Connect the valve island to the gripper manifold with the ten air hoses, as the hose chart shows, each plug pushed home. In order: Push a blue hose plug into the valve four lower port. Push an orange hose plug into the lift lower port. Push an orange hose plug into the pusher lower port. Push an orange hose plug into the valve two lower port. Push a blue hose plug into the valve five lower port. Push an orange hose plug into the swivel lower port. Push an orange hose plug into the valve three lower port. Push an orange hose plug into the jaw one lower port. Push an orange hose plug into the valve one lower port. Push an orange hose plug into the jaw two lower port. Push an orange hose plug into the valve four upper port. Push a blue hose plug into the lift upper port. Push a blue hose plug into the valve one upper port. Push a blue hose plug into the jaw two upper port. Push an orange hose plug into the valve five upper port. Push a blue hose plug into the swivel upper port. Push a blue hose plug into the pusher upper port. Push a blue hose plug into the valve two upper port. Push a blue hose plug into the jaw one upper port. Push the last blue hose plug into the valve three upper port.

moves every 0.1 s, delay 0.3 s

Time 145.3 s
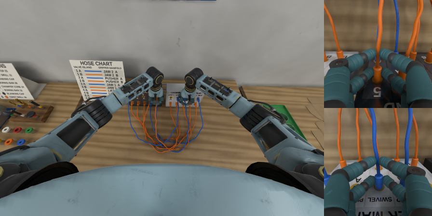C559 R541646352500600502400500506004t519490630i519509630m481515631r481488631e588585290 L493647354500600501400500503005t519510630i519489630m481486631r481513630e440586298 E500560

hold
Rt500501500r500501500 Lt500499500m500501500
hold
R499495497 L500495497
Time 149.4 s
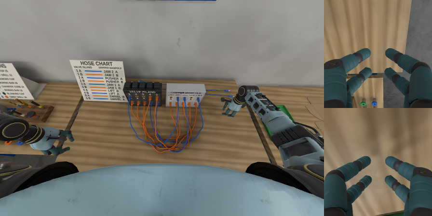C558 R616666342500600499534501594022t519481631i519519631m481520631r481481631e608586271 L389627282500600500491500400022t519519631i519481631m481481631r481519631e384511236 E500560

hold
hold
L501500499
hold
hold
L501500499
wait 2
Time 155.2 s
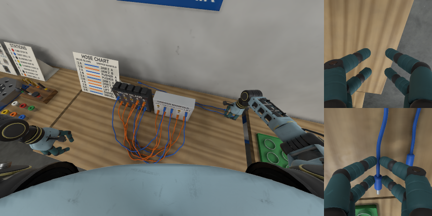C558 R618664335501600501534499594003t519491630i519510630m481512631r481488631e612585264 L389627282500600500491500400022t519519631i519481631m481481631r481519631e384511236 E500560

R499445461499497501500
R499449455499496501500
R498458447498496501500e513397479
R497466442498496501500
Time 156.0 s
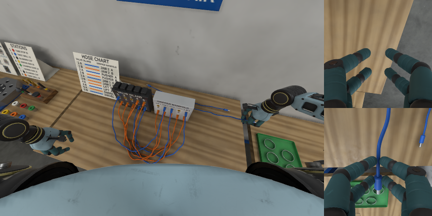C558 R617631307501600501527498596003t519491630i519510630m481512631r481488631e627533244 L389627282500600500491500400022t519519631i519481631m481481631r481519631e384511237 E500560

R501498471
hold
R500500494
hold
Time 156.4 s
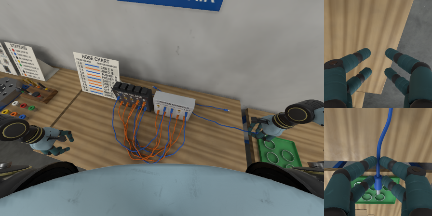C558 R617629292501600501524499597003t519491630i519510630m481512631r481488631e623518240 L390627282500600500491500400022t519519631i519481631m481481631r481519631e384511237 E500560

hold
hold
hold
B500500497
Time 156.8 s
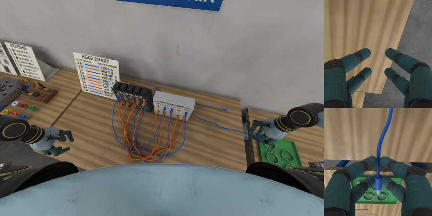C558 R617629290500600500524500597003t519491630i519510630m481512631r481488631e622518239 L389627282500600500491500400022t519519631i519481631m481481631r481519631e384511237 E500560

B498500489
B496500479
B495500468
B493499458
B491499449
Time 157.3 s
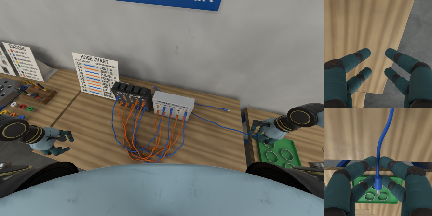C558 R617629290501600500524500597003t519491630i519510630m481512631r481488631e623518237 L390627282500600500491500400022t519519631i519481631m481481631r481519631e384511237 E500560

B490499441
B489500434
B488500429
B488500425
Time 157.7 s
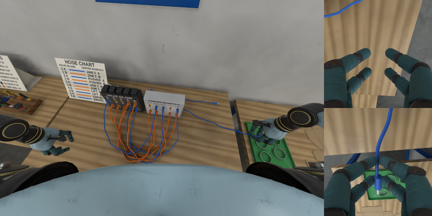C558 R617629290501600500524500597003t519491630i519510630m481512631r481488631e622518239 L390627282500600500491500400022t519519631i519481631m481481631r481519631e384511236 E500560

B488499422
B487499421
B487500422
B487500425
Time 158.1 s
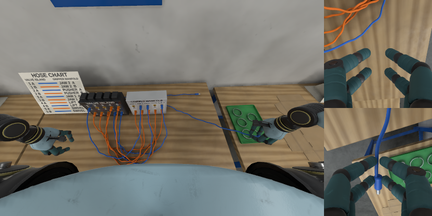C558 R617629290500600500524500597003t519491630i519510630m481512631r481488631e623518235 L389627282500600500491500400022t519519631i519481631m481481631r481519631e384511240 E500560

B488499428
B489499433
B490500440
B491500448
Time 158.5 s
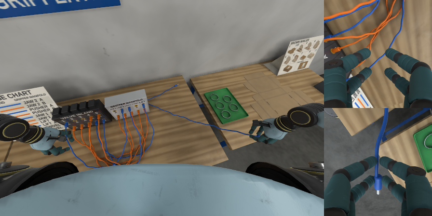C558 R617629290500600500524500597003t519491630i519510630m481512631r481488631e622518235 L389627282500600500491500400022t519519631i519481631m481481631r481519631e384511239 E500560

B493499456
B494499465
B496500476
B498500487
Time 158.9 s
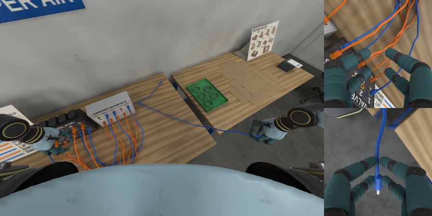C558 R617629290500600500524500597003t519491630i519510630m481512631r481488631e622518237 L389627282500600500491500400022t519519631i519481631m481481631r481519631e384511238 E500560

hold
hold
hold
hold
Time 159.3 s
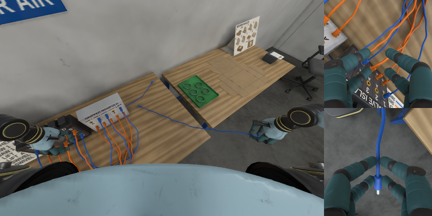C558 R617629290500600500524500597003t519491630i519510630m481512631r481488631e622518239 L389627282500600500491500400022t519519631i519481631m481481631r481519631e384511237 E500560

hold
L509500505500501500500
L520500512500502500500
L534500522500504500500
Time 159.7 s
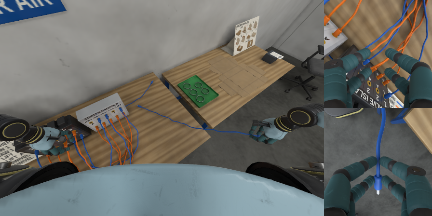C558 R617629290500600500524500597003t519491630i519510630m481512631r481488631e622518239 L390627282500600500491500400022t519519631i519481631m481481631r481519631e384511237 E500560

L544500530500505500500
L551500535500506500500
L556501538501506500500
L557501538501506499500
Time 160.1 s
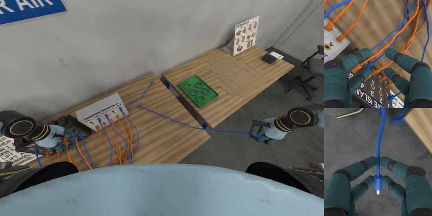C558 R617629290500600500524500597002t519491630i519510630m481512631r481488631e622518239 L397627287499600499489499401022t519519631i519481631m481481631r481519631e381516241 E500560

L557501539501506499500
L556500538501505499500
L555500538501505500500e519628528
L556500538501505500500
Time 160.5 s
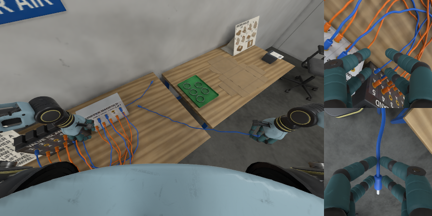C558 R617629290500600500524500597002t519491630i519510630m481512631r481488631e622518239 L415628299499600499481499402022t519519631i519481631m481481631r481519631e374539248 E500560

L559500539501506501500
L561499539501507501500
L561499539501508501500
L559502539501508500500e549525554
